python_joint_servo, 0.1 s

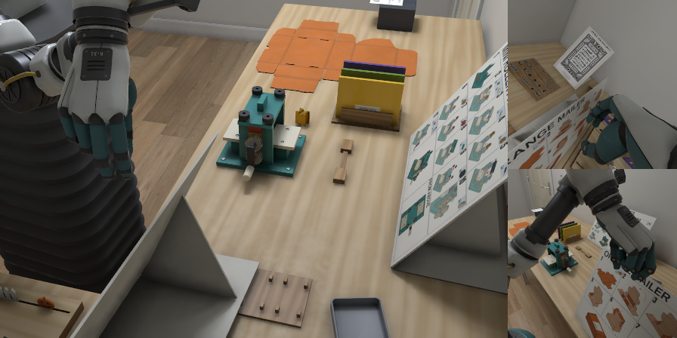R joints 47 16 86 -22 -112 48, 531 -432 318, 0 0 -100, 34 -94 0, 30, tips 15 24 124, 24 70 125, 6 69 125, -10 41 66, -21 39 60. Torso joints 428. Base. Camera 882 -883 720, -29 74 -61, 93 36 -1
arm.servo_j([0.821, 0.279, 1.494, -0.392, -1.954, 0.830])
arm.gripper.move(0.030)
arm.move_thumb(0.015, 0.024, 0.124)
arm.move_index(0.024, 0.070, 0.125)
arm.move_middle(0.006, 0.069, 0.125)
arm.move_ring(-0.010, 0.041, 0.066)
arm.move_little(-0.021, 0.039, 0.060)
torso.move(0.428)
base.move(0.000, 0.000, 0.000)

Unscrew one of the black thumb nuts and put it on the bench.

arm.servo_j([0.822, 0.271, 1.497, -0.403, -1.958, 0.826])
arm.move_ring(-0.010, 0.041, 0.065)
arm.move_little(-0.022, 0.039, 0.059)
base.move(-0.001, 0.007, 0.013)
